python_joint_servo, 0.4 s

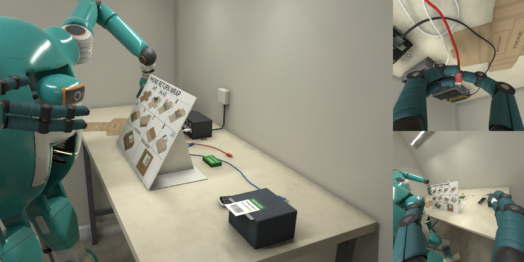R joints 22 42 40 109 -57 94 -112, 364 -309 361, 26 96 -9, 92 -28 -27, 126, tips 0 -75 146, 12 74 147, -12 74 147. L joints 78 136 -112 127 72 -58 20, 125 612 101, -9 31 -95, -99 -11 5, 6, tips 0 14 129, 12 -6 130, -12 -13 131. Torso joints 481. Base. Camera 753 -762 497, -28 90 -32, 95 30 1
right.servo_j([0.390, 0.734, 0.691, 1.899, -0.990, 1.645, -1.955])
right.gripper.move(0.126)
right.move_thumb(0.000, -0.075, 0.146)
right.move_index(0.012, 0.074, 0.147)
right.move_middle(-0.012, 0.074, 0.147)
left.servo_j([1.353, 2.375, -1.951, 2.221, 1.253, -1.008, 0.357])
left.gripper.move(0.006)
left.move_thumb(0.000, 0.014, 0.129)
left.move_index(0.012, -0.006, 0.130)
left.move_middle(-0.012, -0.013, 0.131)
torso.move(0.481)
base.move(0.000, 0.000, 0.000)

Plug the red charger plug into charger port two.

right.servo_j([0.390, 0.733, 0.689, 1.898, -0.991, 1.645, -1.956])
left.servo_j([1.390, 2.270, -1.920, 2.140, 1.445, -0.876, -0.281])
left.gripper.move(0.000)
left.move_thumb(0.000, 0.007, 0.125)
left.move_index(0.012, -0.003, 0.127)
left.move_middle(-0.012, -0.006, 0.128)
